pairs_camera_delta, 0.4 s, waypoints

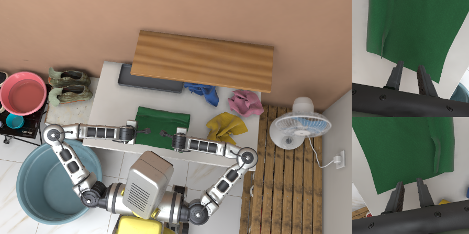R 30 102 1546, 7 -2 100, 14 -99 -2, 26. L -202 69 1563, 8 -2 100, -14 99 3, 29. Base. Camera 2320, -2 -33 -94

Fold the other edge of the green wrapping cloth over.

R: position x=-11 y=+53 z=-1 rotation rx=-20.3 ry=-3.1 rz=+1.5 | L: position x=-7 y=+51 z=+0 rotation rx=-20.3 ry=-3.0 rz=+1.3 | base forward=+0 left=+0 turn_left=+0.0
